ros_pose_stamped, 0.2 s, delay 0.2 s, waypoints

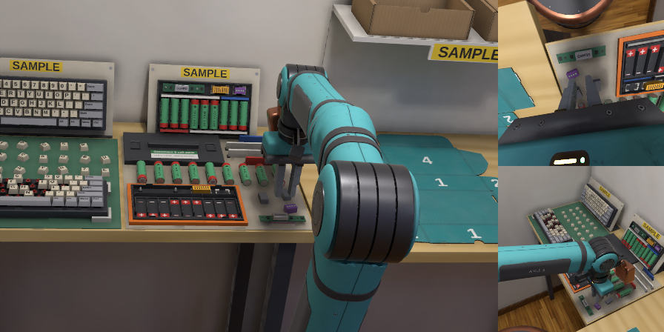R 396 -163 49, 0 0 -100, 29 96 0, 18. Camera -721 670 917, 72 -48 -51, -49 -86 12
pose: {position: {x: 0.3956, y: -0.1630, z: 0.0488}, orientation: {x: -0.149, y: -0.989, z: -0.002, w: 0.001}}
gripper: {position: 0.0177}

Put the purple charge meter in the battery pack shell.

pose: {position: {x: 0.3843, y: -0.1761, z: 0.0442}, orientation: {x: -0.065, y: -0.998, z: 0.002, w: 0.000}}
